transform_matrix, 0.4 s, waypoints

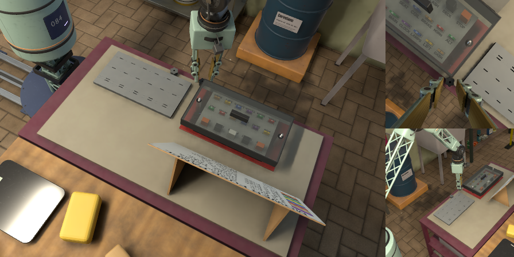R 805 -37 929, 0 0 -100, -85 -53 0, 37. Base. Camera 1022 -716 1800, -16 47 -87, 89 44 8
matrix: 0.526 -0.850 0.001 0.805 -0.850 -0.526 0.003 -0.037 -0.002 -0.003 -1.000 0.929; gripper: 0.037
base: 0.000 0.000 0.000

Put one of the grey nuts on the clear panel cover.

matrix: 0.526 -0.851 0.002 0.805 -0.851 -0.526 0.003 -0.037 -0.002 -0.003 -1.000 0.902
